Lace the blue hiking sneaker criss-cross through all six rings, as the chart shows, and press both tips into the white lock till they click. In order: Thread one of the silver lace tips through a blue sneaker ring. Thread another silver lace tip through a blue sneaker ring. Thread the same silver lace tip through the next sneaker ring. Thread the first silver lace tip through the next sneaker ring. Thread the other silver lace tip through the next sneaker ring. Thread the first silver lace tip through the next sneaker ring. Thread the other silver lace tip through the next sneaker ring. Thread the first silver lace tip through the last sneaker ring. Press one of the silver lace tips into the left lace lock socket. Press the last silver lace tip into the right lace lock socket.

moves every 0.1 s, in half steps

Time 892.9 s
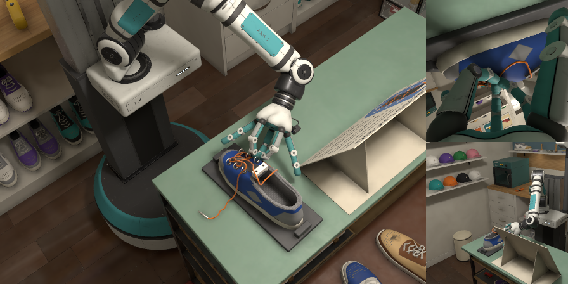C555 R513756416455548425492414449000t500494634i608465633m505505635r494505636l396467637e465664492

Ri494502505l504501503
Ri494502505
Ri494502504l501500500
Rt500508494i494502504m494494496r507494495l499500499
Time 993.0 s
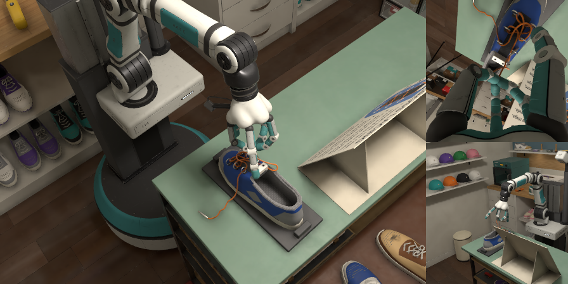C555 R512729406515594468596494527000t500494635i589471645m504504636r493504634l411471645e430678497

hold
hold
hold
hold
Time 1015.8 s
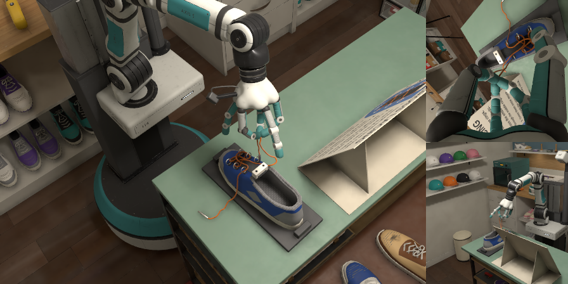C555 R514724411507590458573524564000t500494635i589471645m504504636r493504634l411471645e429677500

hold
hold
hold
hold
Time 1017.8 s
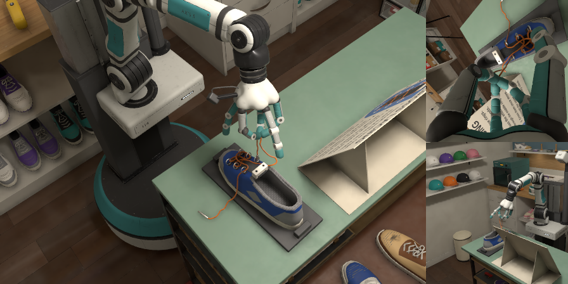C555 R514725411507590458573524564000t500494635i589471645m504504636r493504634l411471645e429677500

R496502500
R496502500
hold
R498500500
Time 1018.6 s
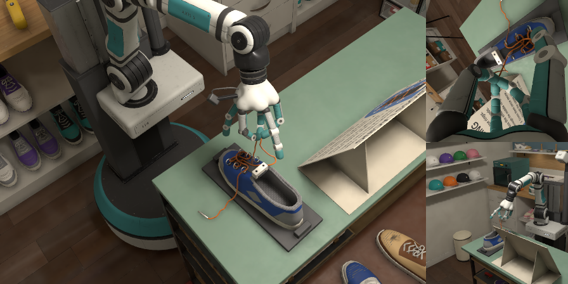C555 R514726411507590458573524564000t500494635i589471645m504504636r493504634l411471645e429677500

hold
hold
hold
hold
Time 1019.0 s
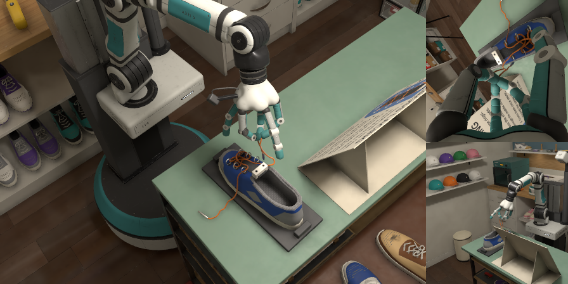C555 R514726411507590458573524564000t500494635i589471645m504504636r493504634l411471645e429677500

hold
hold
hold
hold
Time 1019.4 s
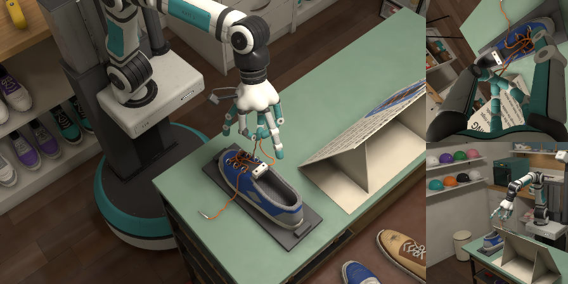C555 R514726411507590458573524564000t500494635i589471645m504504636r493504634l411471645e429677500

hold
hold
hold
hold
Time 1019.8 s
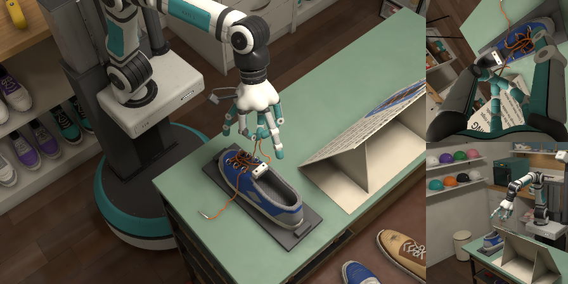C555 R514726411507590458573524564000t500494635i589471645m504504636r493504634l411471645e429677500

hold
hold
hold
hold
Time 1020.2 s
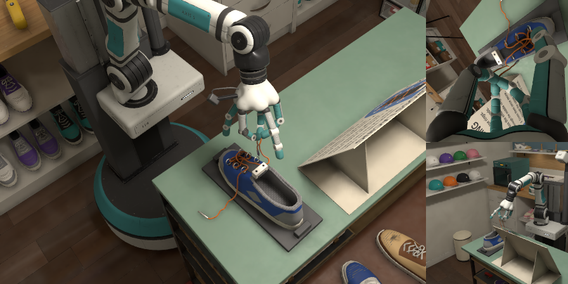C555 R514726411507590458573524564000t500494635i589471645m504504636r493504634l411471645e429677500

hold
hold
hold
hold
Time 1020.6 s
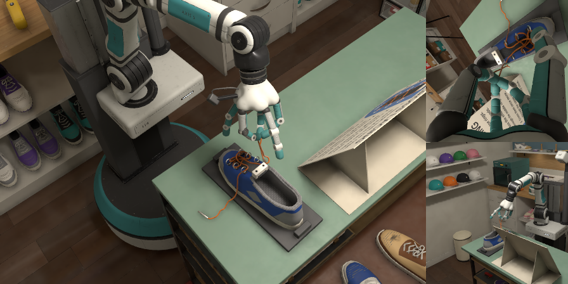C555 R514726411507590458573524564000t500494635i589471645m504504636r493504634l411471645e429677500

hold
hold
hold
R496494500
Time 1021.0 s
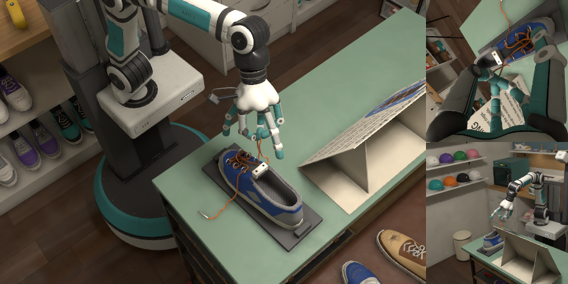C555 R514726411507590458573524564000t500494635i589471645m504504636r493504634l411471645e429677500

R496488500
R496480500
R496472500
R496468498
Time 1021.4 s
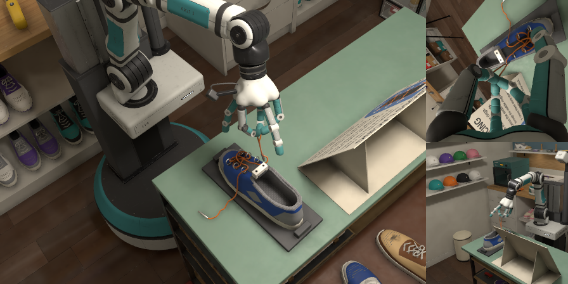C555 R514722411507590458573524564000t500494635i589471645m504504636r493504634l411471645e429677500

R496468498
R496476498
R496484500
R496492500
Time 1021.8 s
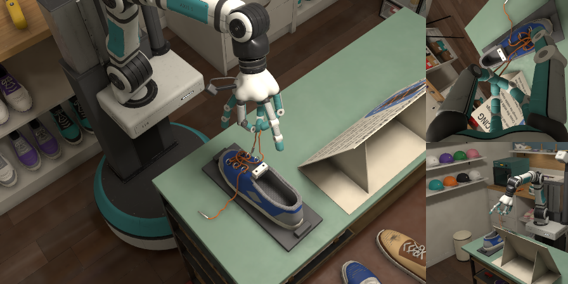C555 R514717411507590458573524564000t500494635i589471645m504504636r493504634l411471645e430678499

hold
hold
hold
hold
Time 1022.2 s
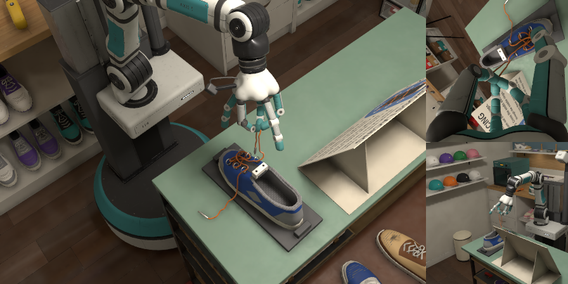C555 R514717411507590458573524564000t500494635i589471645m504504636r493504634l411471645e430678499

hold
hold
hold
hold
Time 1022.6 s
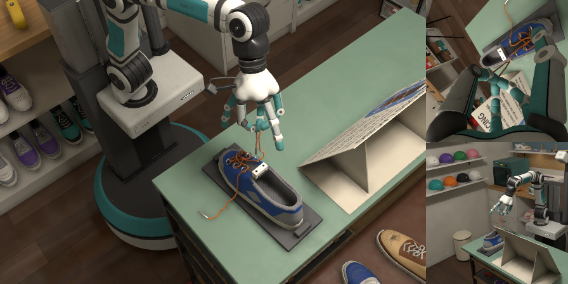C555 R514717411507590458573524564000t500494635i589471645m504504636r493504634l411471645e430678499

hold
hold
hold
hold
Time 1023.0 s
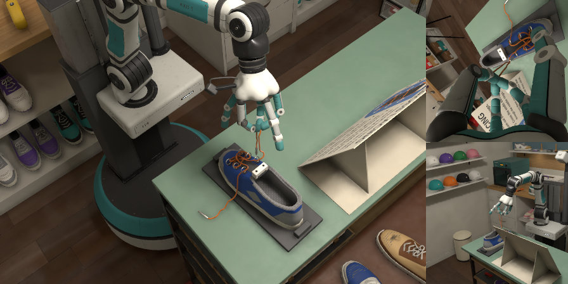C555 R514717411507590458573524564000t500494635i589471645m504504636r493504634l411471645e430678499

hold
hold
hold
hold
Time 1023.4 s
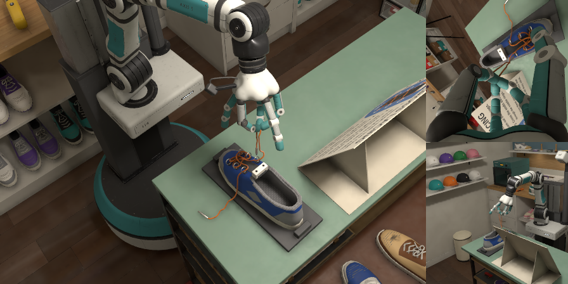C555 R514717411507590458573524564000t500494635i589471645m504504636r493504634l411471645e430678499

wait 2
R496500500
R496504500
R496508500
R496512500
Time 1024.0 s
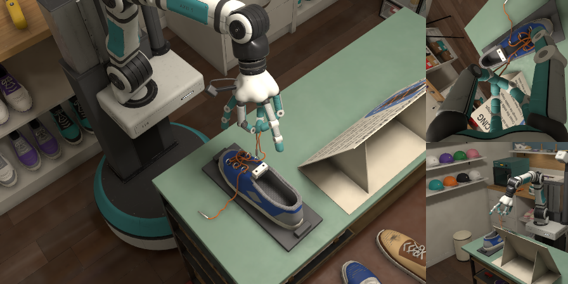C555 R514718411507590458573524564000t500494635i589471645m504504636r493504634l411471645e430677499

R498514500
R498514500
R498514500
R496514500
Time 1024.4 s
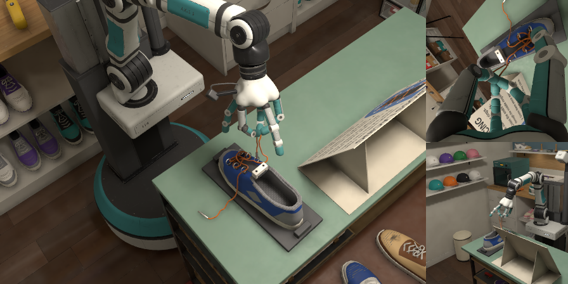C555 R514722411507590458573524564000t500494635i589471645m504504636r493504634l411471645e430677500

R496510500
R496506500
hold
hold
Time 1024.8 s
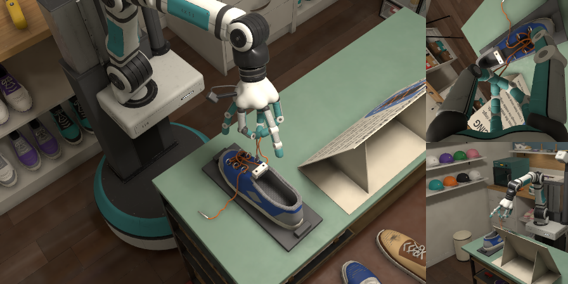C555 R514724411507590458573524564000t500494635i589471645m504504636r493504634l411471645e429677500

hold
hold
hold
hold
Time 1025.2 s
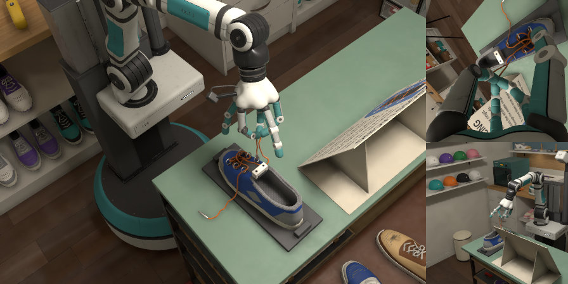C555 R514724411507590458573524564000t500494635i589471645m504504636r493504634l411471645e429677500

hold
hold
hold
hold
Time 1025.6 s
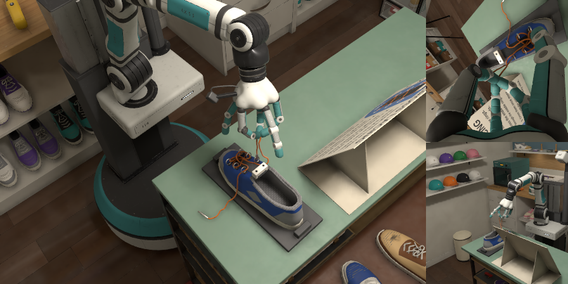C555 R514724411507590458573524564000t500494635i589471645m504504636r493504634l411471645e429677500

hold
R498498502
hold
R498500502
R498500502
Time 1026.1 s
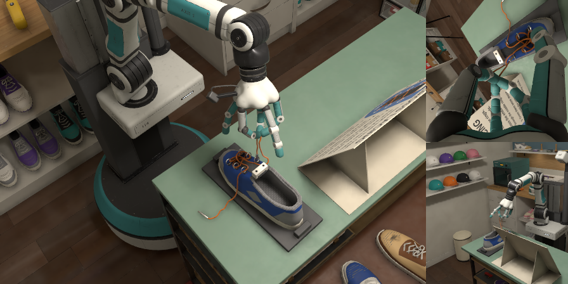C555 R514724411507590458573524564000t500494635i589471645m504504636r493504634l411471645e429677500

R498500502
R498502502
hold
R496502500
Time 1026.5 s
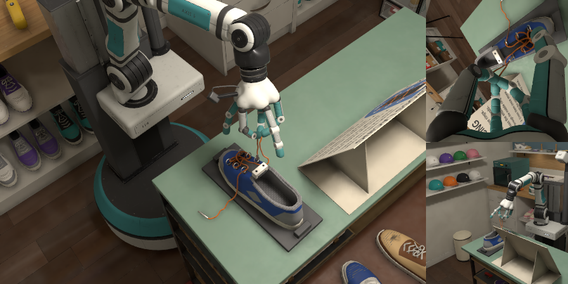C555 R514724412507590458573524564000t500494635i589471645m504504636r493504634l411471645e429677500

R496504500
R496504500
R498502498
R498502496
